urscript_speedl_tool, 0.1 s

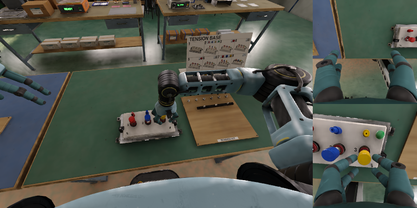R 38 473 254, 0 100 0, 97 0 24, 31, tips 18 -24 131, 19 24 131, -19 24 131, -19 -24 131. L -400 258 202, 0 100 0, 99 0 13, 112, tips 19 66 131, 19 -66 131, -19 -66 131, -19 66 131. Base. Camera 569, 0 81 58, 100 0 0

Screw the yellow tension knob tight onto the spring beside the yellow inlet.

speedl(in_tool([0.004, 0.039, -0.004, 0.01, 0.01, -2.10]), a=5) # right
rq_move(184) # right
set_thumb([0.000, 0.000, 0.000]) # right
set_index([0.000, 0.000, 0.000]) # right
set_middle([0.000, 0.000, 0.000]) # right
set_ring([0.000, 0.000, 0.000]) # right
speedl(in_tool([0.000, 0.000, 0.000, 0.00, 0.00, 0.00]), a=5) # left
rq_move(0) # left
set_thumb([0.000, 0.000, 0.000]) # left
set_index([0.000, 0.000, 0.000]) # left
set_middle([0.000, 0.000, 0.000]) # left
set_ring([0.000, 0.000, 0.000]) # left
set_base([0.000, 0.000, 0.00])
